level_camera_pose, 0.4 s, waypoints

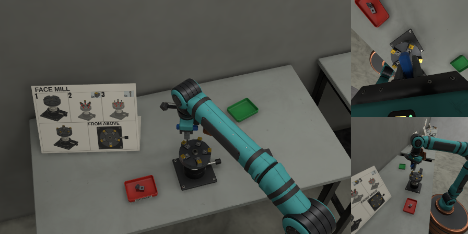R 24 1265 931, 1 100 0, 9 0 100, 15. Camera 2374, -1 78 62, 100 2 0
R506816483501600500509500600015

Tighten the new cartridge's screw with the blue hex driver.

R506815483500600499558500581000
